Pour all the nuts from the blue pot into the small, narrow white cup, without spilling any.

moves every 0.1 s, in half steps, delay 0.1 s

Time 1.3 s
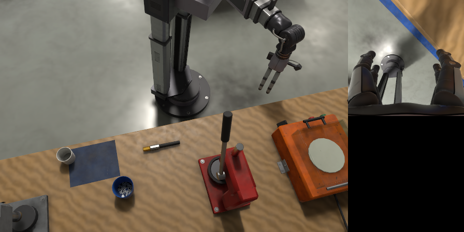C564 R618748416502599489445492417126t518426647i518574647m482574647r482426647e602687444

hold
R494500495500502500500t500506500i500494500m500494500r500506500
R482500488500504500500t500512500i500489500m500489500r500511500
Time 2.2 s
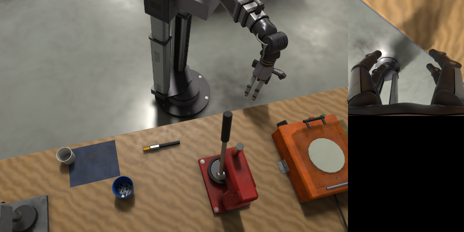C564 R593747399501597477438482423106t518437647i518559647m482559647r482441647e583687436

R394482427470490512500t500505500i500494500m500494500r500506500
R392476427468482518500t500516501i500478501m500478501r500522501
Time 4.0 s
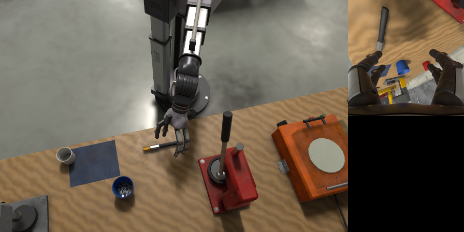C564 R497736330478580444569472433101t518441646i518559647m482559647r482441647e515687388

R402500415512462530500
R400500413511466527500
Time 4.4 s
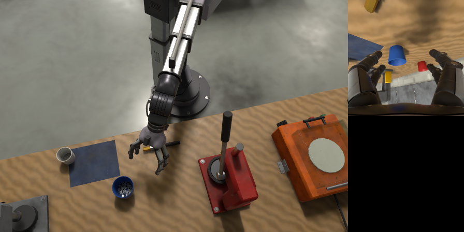C564 R475737312477580445587493452101t518441646i518559647m482559647r482441647e496687369

R415498420504488514500
R432500434504494508500
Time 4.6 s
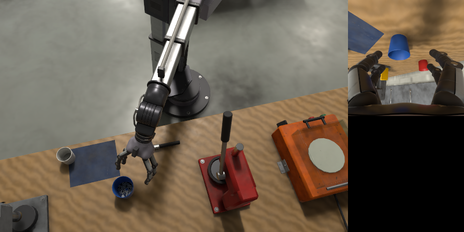C564 R466736303475580446590498456101t518441646i518559647m482559647r482441647e489687360

R448500453
R467498471
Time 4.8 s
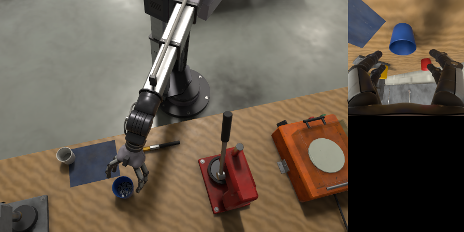C564 R460737297475581446590500457101t518441646i518559647m482559647r482441647e483687354

R483498486
hold
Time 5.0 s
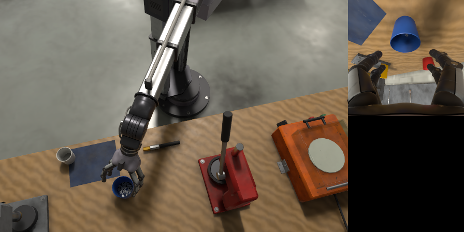C564 R458736296475580446590500457101t518441646i518559647m482559647r482441647e481687352

hold
hold
R500504500
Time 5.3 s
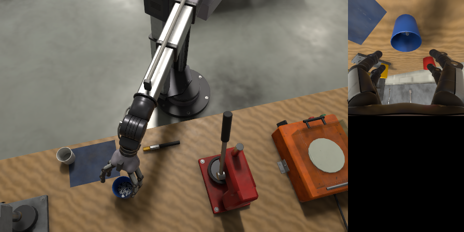C564 R458736296475580446590500457101t518441646i518559647m482559647r482441647e481687352

R501518498e503518500
R500534500e501534498
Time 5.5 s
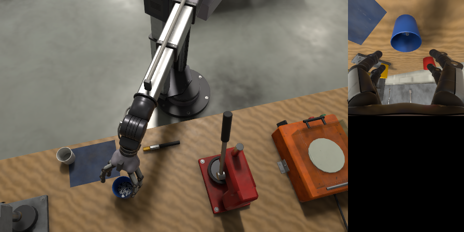C564 R458738296475580446590500457101t518441646i518559647m482559647r482441647e481688352

R500550500e501542496
R500558500e498546493
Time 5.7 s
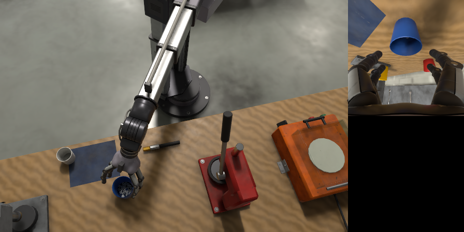C564 R458743296475581447590500457101t518441646i518559647m482559647r482441647e481693352

R500558500499500502500e498546493
R500556500e500546497
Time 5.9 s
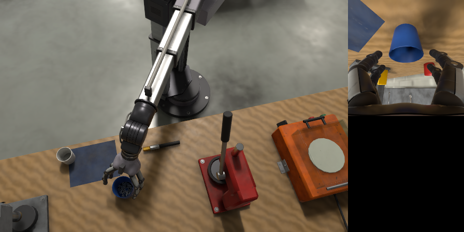C564 R458748296475581447590500457101t518441646i518559647m482559647r482441647e481698352

R500554500e500546497
R500550500e500546500
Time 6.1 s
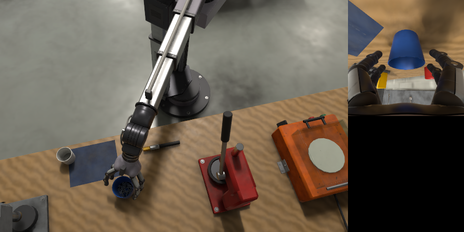C564 R458753296475581448590500457101t518441646i518559647m482559647r482441647e481703351

R500538500e502544507
R500520500e502524504
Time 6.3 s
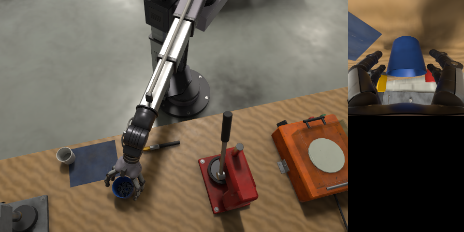C564 R458757296474581447590500457101t518441646i518559647m482559647r482441647e482708352

hold
hold
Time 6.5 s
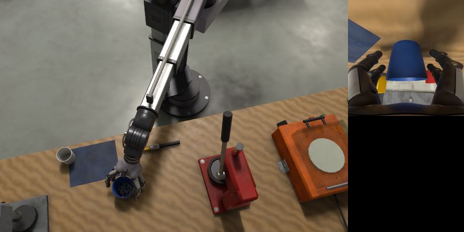C564 R458758295474580446590500457101t518441646i518559647m482559647r482441647e482709352

hold
hold
Rt500504500i500498500m500498500r500502500
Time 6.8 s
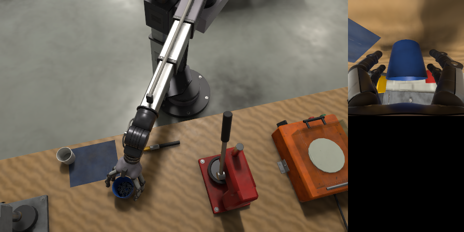C564 R458758296474580446590500457099t518443646i518558647m482558647r482442647e482709352

Rt500506500i500496500m500496500r500504500
Ri500496500m500496500r500504500
Ri500495500m500495500r500505500
Ri500495500m500495500r500505500
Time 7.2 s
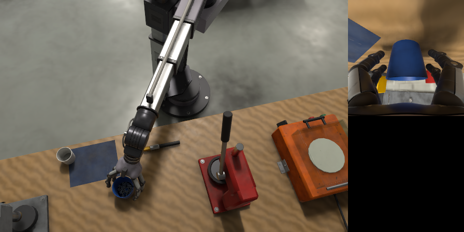C564 R458758296474580446590500457091t518447646i518554647m482554647r482446647e482709352

Rt500501500i500495500m500495500r500505500
Rt500502500i500495500m500495500r500505500
Rt500503500i500495500m500495500r500505500
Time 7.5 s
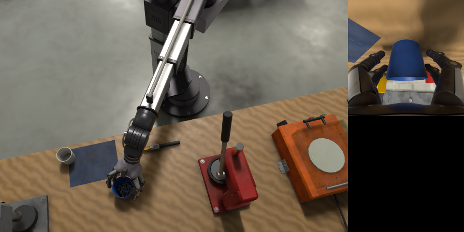C564 R458758296474580446590500457087t518448646i518550647m482550647r482450647e482709352

Rt500503500i500495500m500495500r500505500
Rt500503500i500495500m500495500r500505500
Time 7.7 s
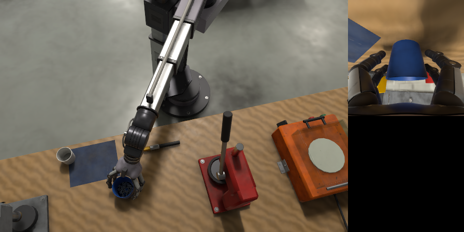C564 R458758296474580446590500457082t518450646i518547647m482547647r482453647e482709352

Rt500503500i500495500m500495500r500505500
Rt500504500i500495500m500495500r500505500
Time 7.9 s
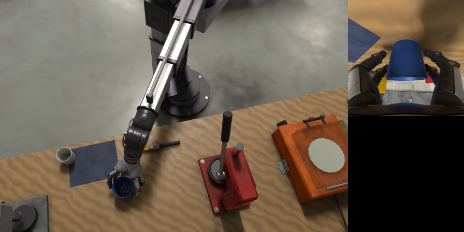C564 R458758296474580446590500457077t518451646i518545647m482545647r482455647e482709352

Rt500504500i500495500m500495500r500505500
Rt500504500i500495500m500495500r500505500
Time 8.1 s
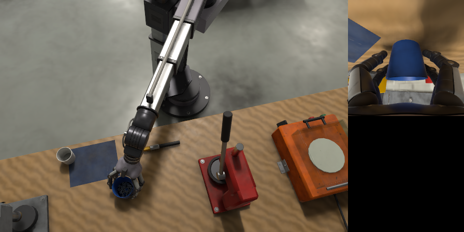C564 R458758296474580446590500457072t518454646i518542647m482542647r482458647e482709352

Rt500504500i500495500m500495500r500505500
Rt500505500i500495500m500495500r500505500
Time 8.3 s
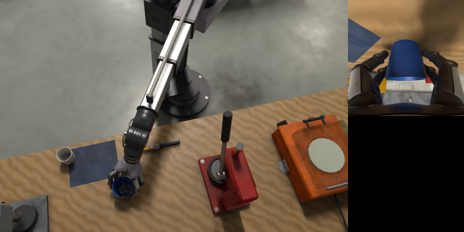C564 R458758296474580446590500457067t518456646i518540647m482540647r482460647e482709352

Rt500505500i500495500m500500499r500501500
Rt500505500i500501500m500501500r500500499
Rt500501500i500499500m500499500r500501500
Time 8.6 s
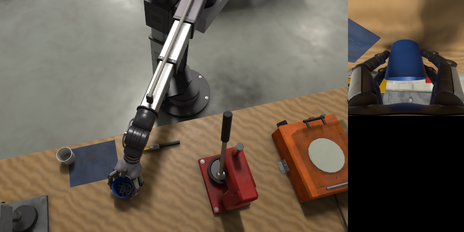C564 R458758296474580446590500457063t518459646i518538647m482540646r482460647e482709352

Rt500506500i500490499m500489499r500511499
Rt500512498i500478496m500478496r500521497
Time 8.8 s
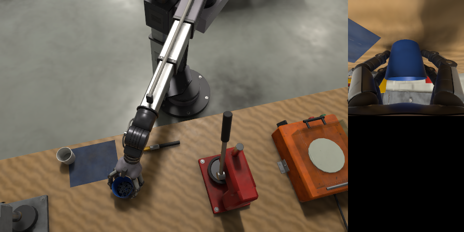C564 R458758296474580446590500457063t518460647i518539647m482540647r482460646e482709352

Rt500518497i500471493m500471494r500528494
Rm500473494
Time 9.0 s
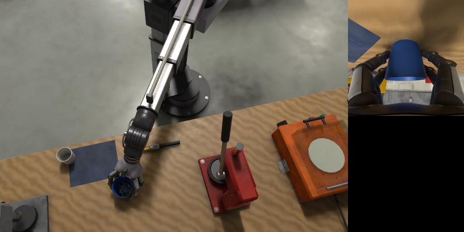C564 R458758296474580446590500457060t518461646i518537647m482538646r482462647e482709352

hold
Ri500474494
hold
